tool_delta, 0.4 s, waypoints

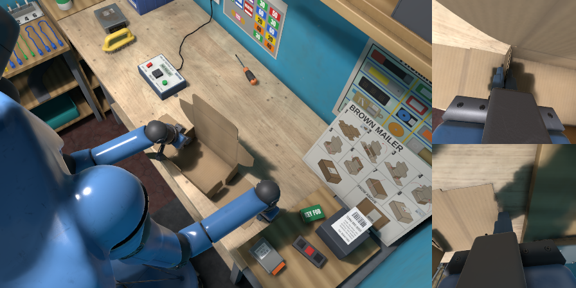R 161 1176 384, 2 100 0, 73 -2 -69, 0. L -115 1148 685, 36 85 38, 73 0 -68, 6. Base. Camera 1188, 0 87 50, 100 0 0

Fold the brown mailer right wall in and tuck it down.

R498498490529500501501 L494499508500497500494 B500500500
